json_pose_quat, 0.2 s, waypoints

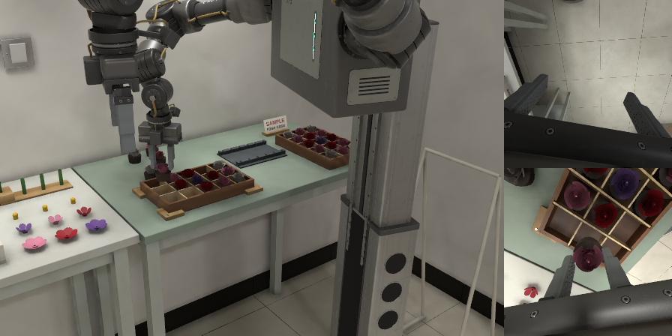R 398 -320 118, 0 0 -100, -88 47 0, 40. L 555 304 453, 0 0 -100, 0 100 0, 110. Base. Camera 627 1109 738, -30 -86 -40, -95 33 1
{"right": {"position": [0.398, -0.320, 0.118], "rotation": [0.002, 0.514, -0.858, 0.000], "gripper": 0.040}, "left": {"position": [0.555, 0.304, 0.453], "rotation": [0.001, 0.000, -1.000, 0.000], "gripper": 0.110}, "base": [0.000, 0.000, 0.000]}

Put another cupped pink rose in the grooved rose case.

{"right": {"position": [0.398, -0.321, 0.118], "rotation": [0.002, 0.514, -0.858, -0.001], "gripper": 0.038}, "left": {"position": [0.555, 0.303, 0.454]}}
